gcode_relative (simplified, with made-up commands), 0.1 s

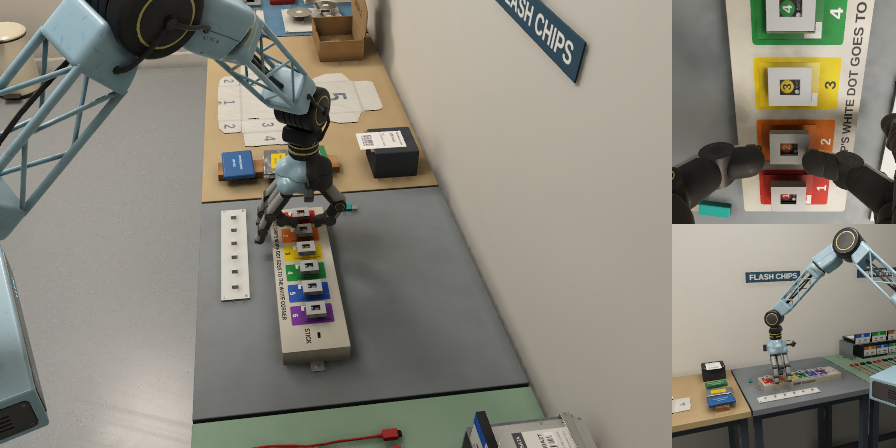R 725 174 59, -1 -1 -100, -91 41 0, 30, tips 0 -28 157, 30 96 176, 0 25 159, -30 94 176. Camera 258 -768 899, 39 68 -62, 87 -49 1

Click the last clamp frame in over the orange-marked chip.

G91 G1 X15.1 Y-5.4 Z5.4 A0.6 B-1.8 C-8.4 S28.1
M100 (index) 0.0 8.1 -4.5
M100 (ring) 0.0 9.0 -4.4
